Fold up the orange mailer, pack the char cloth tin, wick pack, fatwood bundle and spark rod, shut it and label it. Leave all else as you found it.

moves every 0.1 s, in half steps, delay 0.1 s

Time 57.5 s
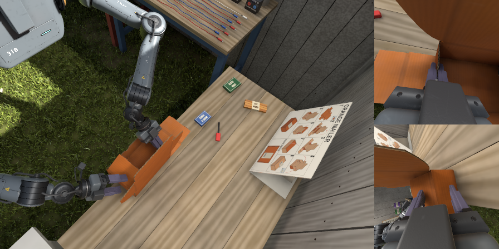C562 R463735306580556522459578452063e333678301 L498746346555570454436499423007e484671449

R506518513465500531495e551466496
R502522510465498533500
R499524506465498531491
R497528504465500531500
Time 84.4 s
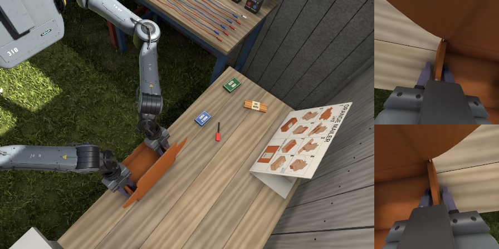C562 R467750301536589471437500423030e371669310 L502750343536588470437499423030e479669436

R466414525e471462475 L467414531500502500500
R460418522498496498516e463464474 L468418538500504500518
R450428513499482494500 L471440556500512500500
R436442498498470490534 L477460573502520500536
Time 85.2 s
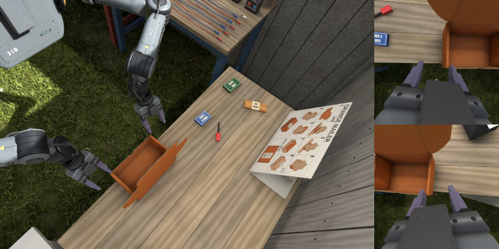C562 R445721305552583480460503408064e339657296 L491725366530588463423499436066e490659462

R502498498
hold
R498500500
hold
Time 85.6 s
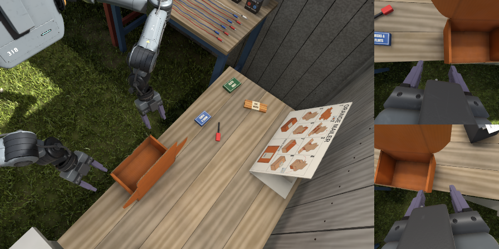C562 R443719305553583482463503407064e336657296 L491724368529588463422499437066e490659465

B500503498
B499512493
B497524486
B495537479
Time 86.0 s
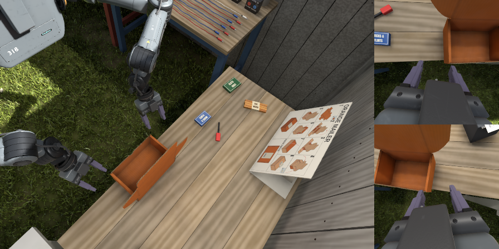C562 R443719305553583481462503407064e336657298 L491724368528588462422499438066e492659465

B495547474
B495555469
B494560466
B494561465
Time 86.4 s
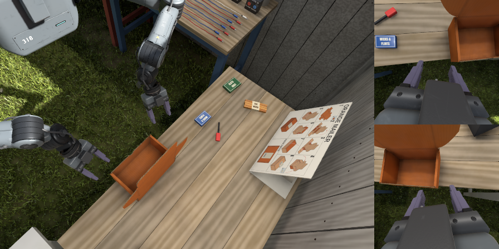C562 R444719316551583477455503411064e336657316 L497725375525588461417499444066e505659471

B494559466
B494555468
B495549472
B496540477
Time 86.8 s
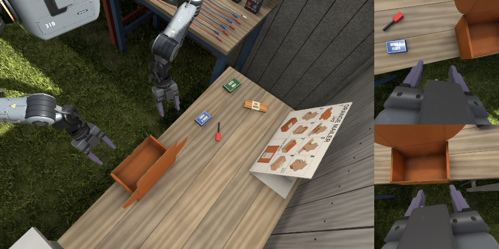C562 R447720330549583472446503416064e340657341 L506724383521588458412499453066e524659477

B497529483
B498516491
hold
hold
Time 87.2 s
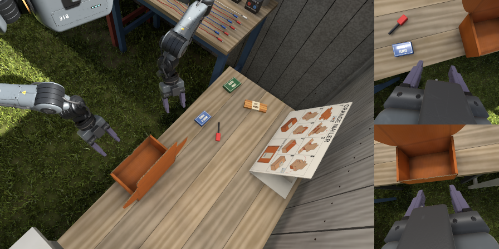C562 R449720337547583469441503419064e342657354 L512724387519588457409499458066e534659480

hold
hold
hold
hold
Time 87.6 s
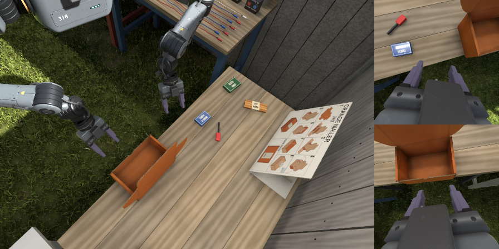C562 R449719336547583469441503419064e342657353 L511725386519588457409499458066e533659479

hold
L544502531507518495503
L587502566514538490506
L605502580516544486500
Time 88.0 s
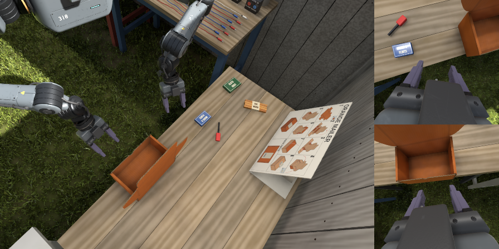C562 R448719336547583469441503419064e342657353 L514725388518589458407501463066e535659483

L604502576516544486509
L599504571516544488500e511476572
L599504571518544489503
L602508574516542486500
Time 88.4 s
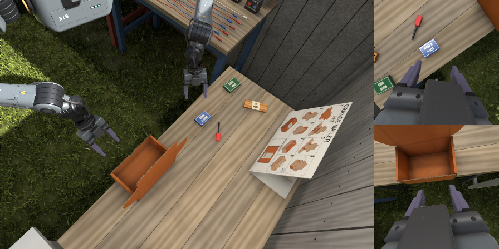C562 R449719336547583469441503419064e342657354 L537725406513592464401513498075e539655503

L600512576516542488504
L598518575518544489500
L599522571516544486503
L599522571516542486500
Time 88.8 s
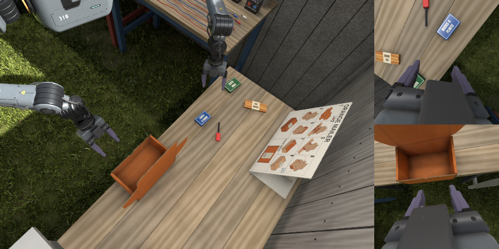C562 R449719336547583469441503419064e342657354 L559728423511595472408520532082e539653513

L598522573516542486503e500492510
L599524571516544486500e499490504
L593522567514540488500
L556512543509524493500
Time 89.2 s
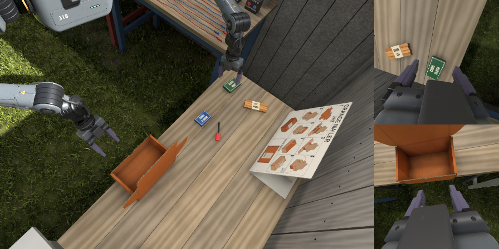C562 R449719336547583469441503419064e342657354 L582733439512597480426522563088e539651516

L516502513
hold
L498502498500500498500
hold
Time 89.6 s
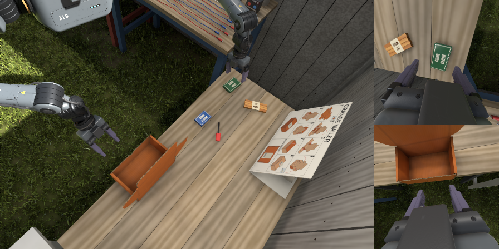C562 R449719336547583469441503419064e342657354 L589735444513598483434522572088e539651515

L502504502502500500496
L509528507509500509500e502502460
L516552515517500519500e501502413
L520558517521502523500e489510381
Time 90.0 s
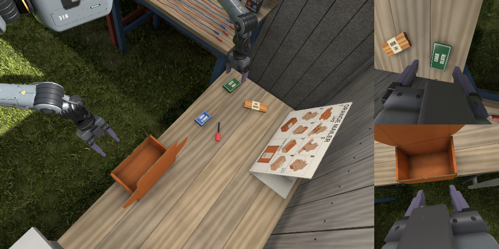C562 R449720337547583469441503419064e342657354 L590738445510598486433518572087e540652512

L516558515516502517500e486524393
L509560507509500507460
L503546507504500503460
L501520504502500500460
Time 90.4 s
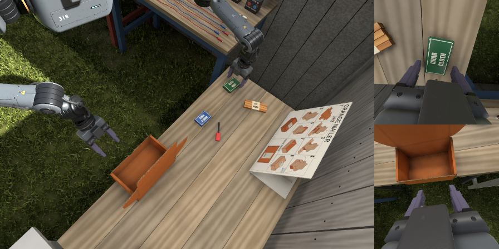C562 R449719336547583469441503419064e342657353 L593749448498600496433501574077e537657489

L504502503500498500490
L502502502500500500490
L500502502500500498490
hold
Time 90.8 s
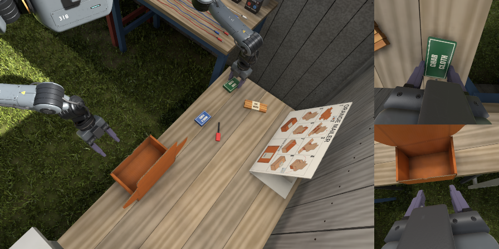C562 R449719336547583469441503419064e342657354 L593753448497600497433500574057e536658487

hold
hold
hold
hold
L498470500495500493500
